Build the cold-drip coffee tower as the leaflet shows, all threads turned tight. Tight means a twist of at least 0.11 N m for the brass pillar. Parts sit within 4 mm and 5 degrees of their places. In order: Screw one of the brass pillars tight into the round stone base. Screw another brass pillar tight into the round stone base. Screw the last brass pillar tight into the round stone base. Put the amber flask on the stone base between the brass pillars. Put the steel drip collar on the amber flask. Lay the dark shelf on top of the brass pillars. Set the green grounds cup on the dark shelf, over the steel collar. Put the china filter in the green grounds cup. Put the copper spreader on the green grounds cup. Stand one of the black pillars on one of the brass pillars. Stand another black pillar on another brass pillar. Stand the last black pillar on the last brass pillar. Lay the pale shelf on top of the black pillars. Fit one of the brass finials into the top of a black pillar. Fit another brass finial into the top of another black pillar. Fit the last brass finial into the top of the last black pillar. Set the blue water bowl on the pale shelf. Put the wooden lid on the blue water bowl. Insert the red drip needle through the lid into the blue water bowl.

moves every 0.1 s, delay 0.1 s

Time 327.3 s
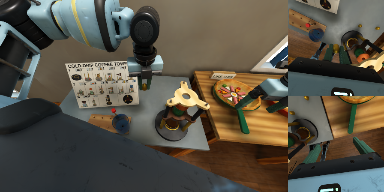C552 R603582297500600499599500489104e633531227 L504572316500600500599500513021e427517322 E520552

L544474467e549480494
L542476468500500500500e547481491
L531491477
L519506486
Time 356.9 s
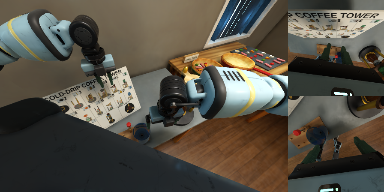C552 R508608291500600499597500524110e584541278 L455581330500600500592500538033e382533306 E520552

R455521497501495500500
R473524498501497501500
R491524499e489511502
R499516500
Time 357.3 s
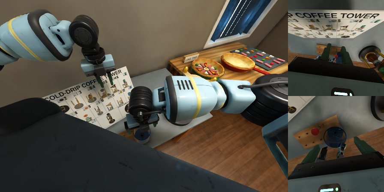C552 R496616290500600500596500528110e571547282 L455581330500600500592500538033e383533306 E520552

hold
hold
hold
R501510501
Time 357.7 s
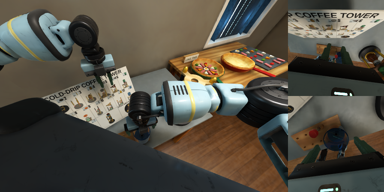C552 R495619290500600500596500528110e571547282 L455581330500600500592500538033e382533306 E520552

R501520501
R500524500
R500521500
R500512500
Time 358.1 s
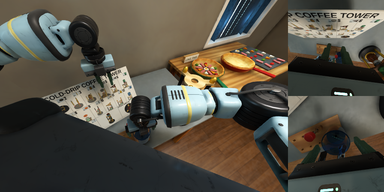C552 R495627290500600500596500528110e570552281 L455581330500600500592500538033e382533306 E520552

hold
hold
R500500500500500500475
hold
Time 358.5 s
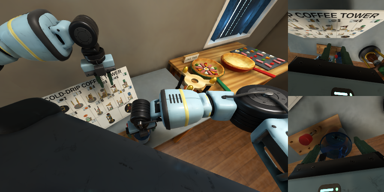C552 R495629290500600500596500528102e570553281 L455581330500600500592500538033e382533306 E520552

hold
hold
hold
hold
R500488500500500500496
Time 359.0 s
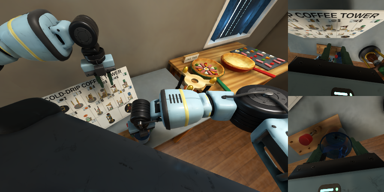C552 R495629290500600500596500528087e570553281 L455581330500600500592500538033e382533306 E520552

R501476501
R502470503
R504467505
R509463512
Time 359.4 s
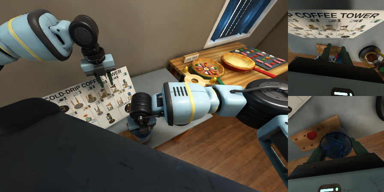C552 R496617291500600500596500528087e572546282 L455581330500600500592500538033e382533306 E520552

R514460518
R519455523
R522451526
R524449527
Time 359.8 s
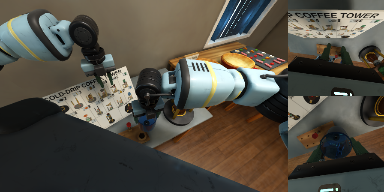C552 R504598301500600500596500528087e579536280 L455581330500600500592500538033e382533306 E520552

R524450526500501499500
R525449524
R526449521
R527450521e510475490
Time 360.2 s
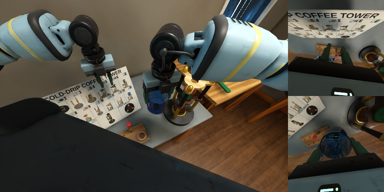C552 R517573312500600499596500528087e584525276 L455581330500600500592500538033e382533306 E520552

R527450521e507475490
R529450522e504477491
R531454522500501500500e502481493
R540466523e508487492
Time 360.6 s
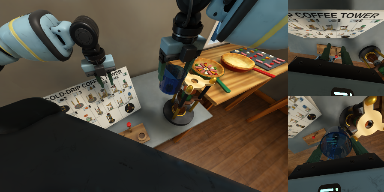C552 R528555321500600499596500527087e586516273 L455582331500600500592500538033e382533306 E520552

R549480524
R556490522501501500500
R555498518
R539511511
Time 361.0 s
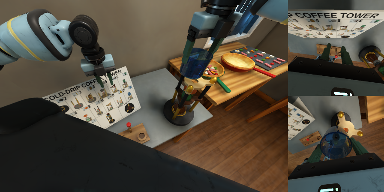C552 R551549330500600499597501526087e593515269 L455581330500600500592500538033e382533306 E520552

R520518506
R507517503
R502510501
R500507500
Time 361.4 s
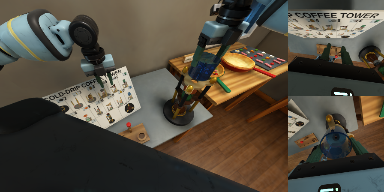C552 R557556332500600499597500526087e596519268 L455581330500600500592500538033e382533306 E520552

R499505499
R499503500
hold
R500499500
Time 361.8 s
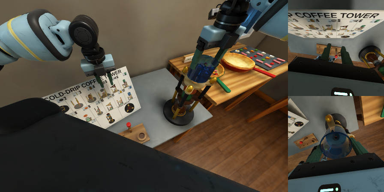C552 R557557332500600499597500526087e597520268 L455581330500600500592500538033e382533306 E520552

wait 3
R499501499
R499502499
R499503499
R500503499
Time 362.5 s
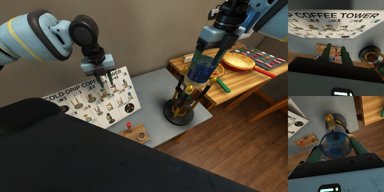C552 R557558332500600500597500526087e597520268 L455581330500600500592500538033e382533306 E520552

R500504500
R500505500
R500504500
hold
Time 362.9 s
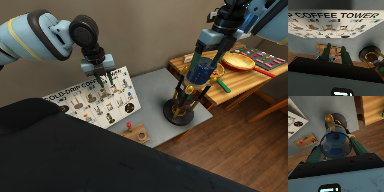C552 R557560332500600499597500526087e598521268 L455581330500600500592500538033e382533306 E520552

hold
hold
R500503500
R500506500
R500508500
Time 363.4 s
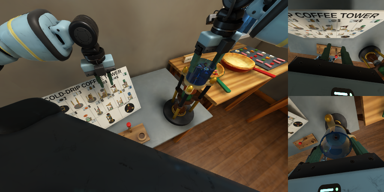C552 R557562332500600499597500526087e598522268 L455581330500600500592500538033e382533306 E520552

R500507500
hold
R500501500500500500515
hold
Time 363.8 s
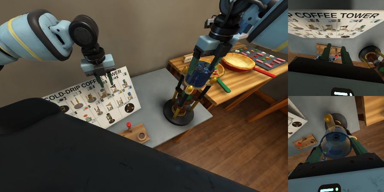C552 R557564332500600500597500526094e598523268 L455581330500600500592500538033e382533306 E520552

hold
hold
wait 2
R500488499 L489496505500499500514
R501475499 L476492511500498500500
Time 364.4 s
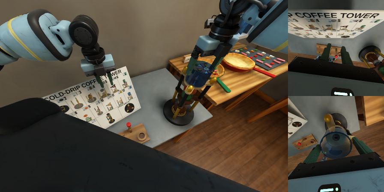C552 R557560332500600499597500526102e598522268 L452580332500600500592500539046e381533305 E520552

R506468495500501500500 L462488516500497500500
R515471488500502500500 L453486520500497500500
R530483478500504500500e525490479 L450488522500496500500
R542498470499506500500 L450495522500496500500
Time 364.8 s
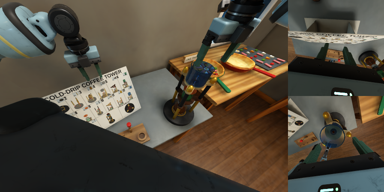C552 R564551326500600500597500523102e603517263 L434575339501600500590499543047e373535296 E520552

R547509466499506500500 L453511521500496501500
R545516467500506500500 L457527519501497501500
R543520468500506500500 L461538517501497500500
R543522468499506500500 L463543516500497500500
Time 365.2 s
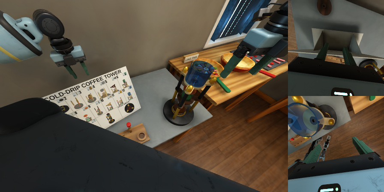C552 R584557312500600500599500513102e621522247 L414585348501600500588499548047e366540288 E520552

R542523469499505500500e528513459 L465544516500497501500
R540521471499505500500 L466544516501497501500
R531517477500504500500 L466545515501498500500
R521513484500503500500 L465546514500498500500
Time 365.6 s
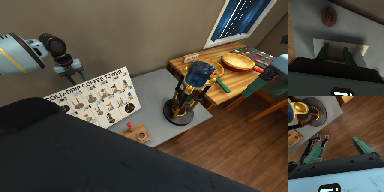C552 R602567299500600500600500505102e631529232 L397608356500600500586500552047e365543286 E520552

R510505492 L465545516500497500500
R503501498 L467545516501497500500
L471545514501498500500e507506510
L477542510501498500500e509507514
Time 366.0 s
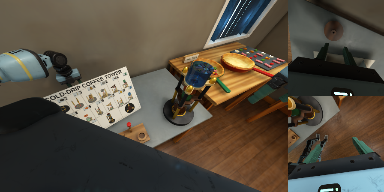C552 R604568298500600499600500505102e632530228 L384625361500600500584500555047e367546289 E520552

L487534507e509506513
L495527502e507506509
L500514501e503505503
L501505500e501503502
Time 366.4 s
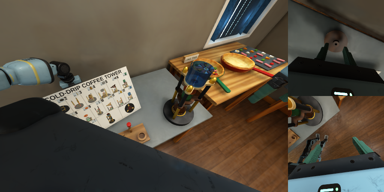C552 R603568298500600499600500505102e632530229 L381637362500600501583500556047e370549293 E520552

hold
hold
L500507500
L500515499
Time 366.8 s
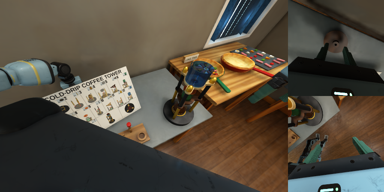C552 R603567298500600499600500505102e632530229 L381639362500600501583500556047e370549294 E520552

L500518499
L500516500
L500509500
L500503500
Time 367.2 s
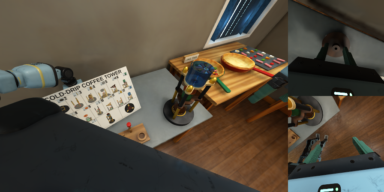C552 R603567298500600499600500505102e632530229 L380644362500600501583500556047e372551295 E520552

hold
L500500500499500500475
hold
hold
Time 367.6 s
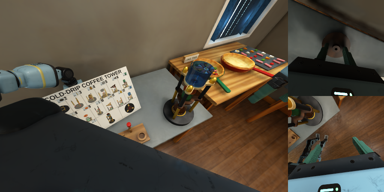C552 R603567298500600499600500505102e632530229 L380644362500600500583500556031e372551296 E520552

hold
L500500500501500500497
hold
hold
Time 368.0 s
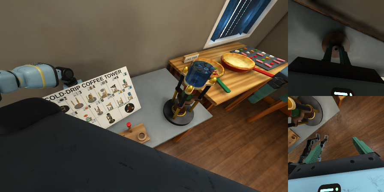C552 R603567298500600499600500505102e632530229 L380644362500600501583500556023e372551295 E520552

hold
L501488500500500500496
L503476500
L507471501
L514470501499500500505
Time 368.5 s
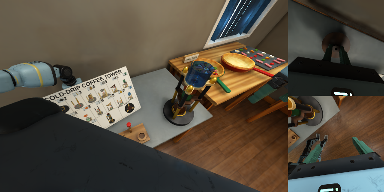C552 R603567298500600499600500505102e632530229 L382636362500600501583500556023e370549293 E520552

L524465502
L533460503
L537456504
L539454504e506487508
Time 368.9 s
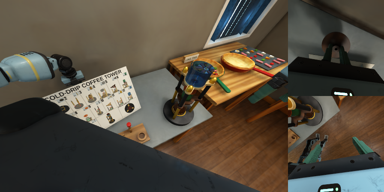C552 R603567298500600499600500505102e632530229 L393622363500600500583500556023e370545293 E520552

L540454503
L540454503
L540454502
L540453501500500500500
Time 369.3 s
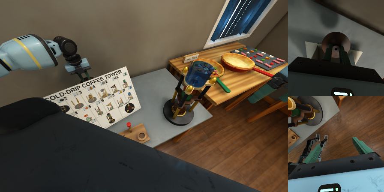C552 R603568298500600499600500505102e632530229 L413599365500600500583500556023e374540298 E520552

L541453500e516483515
L540454500
L542457499
L545461498
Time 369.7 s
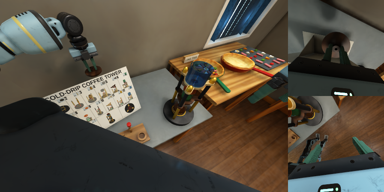C552 R603568298500600499600500505102e632530229 L428581365500600500583500556023e382533306 E520552

L550466497
L553472494e531482518
L554475493e534482517
L555475492e537482516
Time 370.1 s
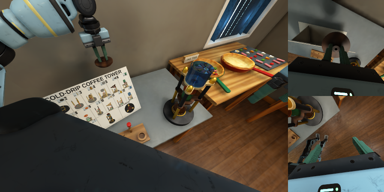C552 R603567298500600499600500505102e632530229 L451566363500600500583500556023e396525314 E520552

L555475491
L555476490
L555475488
L554475486e542482505
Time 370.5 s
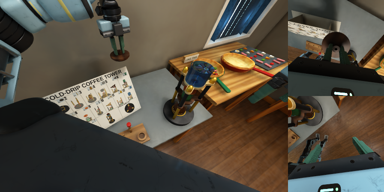C552 R603567298500600499600500505102e632530229 L475556359500600500583500556023e414518319 E520552

L554475485e545482503
L551477486e545483500
L540483489
L528487492
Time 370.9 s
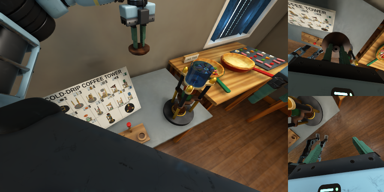C552 R603567298500600499600500505102e632530229 L499544353500600500583500556023e433511320 E520552

L513494496
L503498499
hold
hold
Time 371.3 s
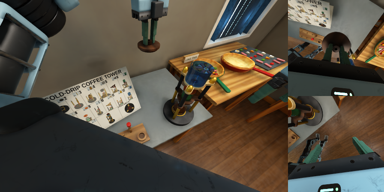C552 R603567298500600499600500505102e632530229 L503543352501600500583500556023e436510320 E520552

hold
B500497500
L500500500 B500493500
B500488500
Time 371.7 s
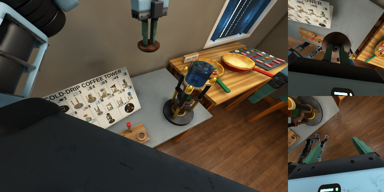C552 R604567298500600499600500505102e633530228 L503543352501600500583499556023e437510319 E520552

B500482500
B500478500
B500474499
B500471499
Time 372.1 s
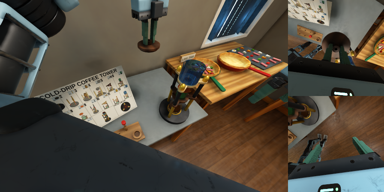C552 R603567298500600499600500505102e632530229 L503543352501600500583499556023e436510320 E520552

B500468500
B500466500
B500464500
B500464499
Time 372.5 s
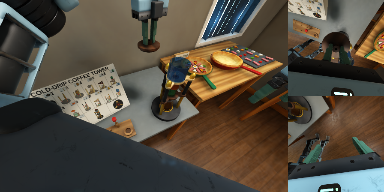C552 R603567298500600499600500505102e632530229 L503543352501600500583499556023e436510320 E520552

B500464499
B500465500
B500466500
B500468500
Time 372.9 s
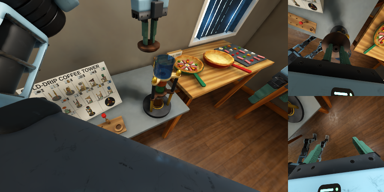C552 R603567298500600499600500505102e630530229 L503543352501600500583500556023e434510320 E520552

B500471499
B500475499
B500479500
B500484500
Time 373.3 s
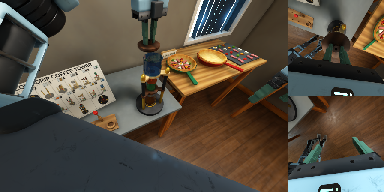C552 R603567298500600499600500505102e632530229 L503543352500600500583500556023e436510320 E520552

B500488500
B500493500
hold
hold
